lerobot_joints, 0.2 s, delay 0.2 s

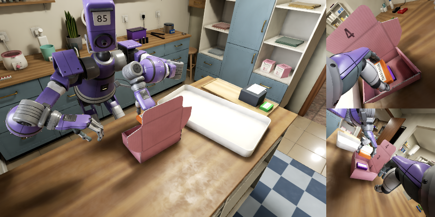R joints 83 53 -10 96 102 -85 -34, 539 -250 162, 18 33 -93, 43 82 38, 30, tips 15 25 124, 21 69 125, 4 69 126, -12 70 121. L joints 125 19 -74 106 58 -102 79, 534 -19 127, -1 1 -100, -100 0 1, 75, tips 15 -2 124, 21 -92 126, 4 -92 125, -13 -92 122. Torso joints 301. Base. Camera 1100 -378 685, -62 51 -60, 62 79 3
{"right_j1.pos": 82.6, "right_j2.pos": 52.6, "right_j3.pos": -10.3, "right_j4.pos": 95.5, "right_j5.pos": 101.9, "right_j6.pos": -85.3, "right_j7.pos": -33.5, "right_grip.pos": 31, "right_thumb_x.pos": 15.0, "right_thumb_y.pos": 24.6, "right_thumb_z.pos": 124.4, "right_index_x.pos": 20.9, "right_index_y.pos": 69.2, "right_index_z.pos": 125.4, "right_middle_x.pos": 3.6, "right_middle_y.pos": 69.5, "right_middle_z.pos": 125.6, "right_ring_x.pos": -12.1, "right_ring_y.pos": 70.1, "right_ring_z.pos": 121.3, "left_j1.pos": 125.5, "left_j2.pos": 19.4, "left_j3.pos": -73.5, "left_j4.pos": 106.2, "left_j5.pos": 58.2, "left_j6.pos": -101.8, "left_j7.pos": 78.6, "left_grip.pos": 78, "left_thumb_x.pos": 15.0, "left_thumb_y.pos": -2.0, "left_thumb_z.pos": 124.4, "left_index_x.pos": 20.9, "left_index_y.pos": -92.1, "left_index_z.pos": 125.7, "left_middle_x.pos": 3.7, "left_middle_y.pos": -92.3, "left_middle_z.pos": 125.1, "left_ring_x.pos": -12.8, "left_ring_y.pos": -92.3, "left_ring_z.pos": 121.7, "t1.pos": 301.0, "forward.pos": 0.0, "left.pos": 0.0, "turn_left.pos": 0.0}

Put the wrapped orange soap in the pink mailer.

{"right_j1.pos": 82.7, "right_j2.pos": 52.7, "right_j3.pos": -10.2, "right_j4.pos": 95.7, "right_j5.pos": 102.0, "right_j6.pos": -85.4, "right_j7.pos": -33.4, "right_grip.pos": 31, "right_thumb_x.pos": 15.2, "right_thumb_y.pos": 24.7, "right_thumb_z.pos": 124.4, "right_index_x.pos": 20.9, "right_index_y.pos": 69.3, "right_index_z.pos": 125.3, "right_middle_x.pos": 3.7, "right_middle_y.pos": 70.2, "right_middle_z.pos": 125.6, "right_ring_x.pos": -12.0, "right_ring_y.pos": 70.7, "right_ring_z.pos": 121.3, "left_j1.pos": 123.8, "left_j2.pos": 11.6, "left_j3.pos": -78.0, "left_j4.pos": 96.7, "left_j5.pos": 53.5, "left_j6.pos": -96.8, "left_j7.pos": 78.9, "left_grip.pos": 63, "left_thumb_x.pos": 15.4, "left_thumb_y.pos": -18.1, "left_thumb_z.pos": 124.3, "left_index_x.pos": 20.9, "left_index_y.pos": -83.1, "left_index_z.pos": 126.3, "left_middle_x.pos": 3.8, "left_middle_y.pos": -87.2, "left_middle_z.pos": 125.0, "left_ring_x.pos": -12.7, "left_ring_y.pos": -90.3, "left_ring_z.pos": 121.8, "t1.pos": 299.8, "forward.pos": -0.2, "left.pos": 0.0, "turn_left.pos": 0.0}
